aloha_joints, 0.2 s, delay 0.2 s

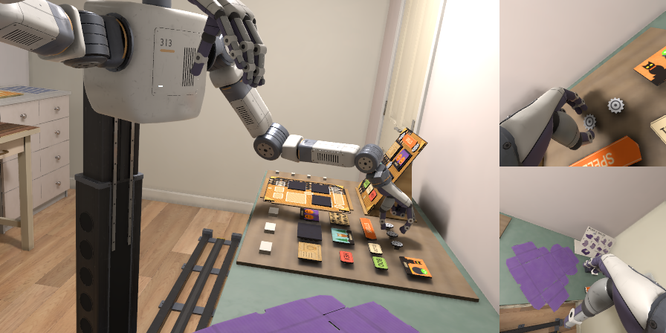R joints 108 66 -76 122 -98 91 -125, 478 -261 478, 0 0 -100, 100 0 0, 96, tips 15 -12 123, 21 106 124, 4 106 125, -13 107 122, -28 104 102. L joints 20 32 -5 76 16 -62 27, 604 465 49, 0 0 -100, -89 -46 0, 41, tips 15 -19 125, 24 -75 125, 6 -75 125, -10 -40 66, -22 -39 60. Torso joints 799. Base. Camera 884 -794 517, -52 81 -26, 82 56 10
[0.340, 0.556, -0.088, 1.327, 0.273, -1.075, 0.480, 0.43, 0.015, -0.019, 0.125, 0.024, -0.075, 0.125, 0.006, -0.075, 0.125, -0.010, -0.040, 0.066, -0.022, -0.039, 0.060, 1.879, 1.151, -1.324, 2.135, -1.718, 1.591, -2.174, 1.00, 0.015, -0.012, 0.123, 0.021, 0.106, 0.124, 0.004, 0.106, 0.125, -0.013, 0.107, 0.122, -0.028, 0.104, 0.102, 0.799, 0.000, 0.000, 0.000]

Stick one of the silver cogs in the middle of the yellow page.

[0.328, 0.542, -0.093, 1.296, 0.250, -1.023, 0.487, 0.38, 0.015, -0.021, 0.125, 0.024, -0.073, 0.125, 0.006, -0.074, 0.125, -0.010, -0.040, 0.066, -0.021, -0.039, 0.060, 1.880, 1.151, -1.324, 2.135, -1.718, 1.591, -2.174, 1.00, 0.015, -0.012, 0.123, 0.021, 0.106, 0.124, 0.004, 0.106, 0.125, -0.013, 0.107, 0.122, -0.028, 0.104, 0.102, 0.799, 0.000, 0.000, 0.000]
